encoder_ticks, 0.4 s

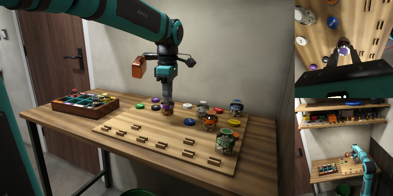R joints 6 -10 112 0 77 -102, 550 -56 113, 0 0 -100, -100 -10 0, 35. Camera -65 -295 331, 84 44 -31, 46 -89 -2
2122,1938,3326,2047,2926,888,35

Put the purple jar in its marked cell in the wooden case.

2020,1926,3274,2047,2990,990,25
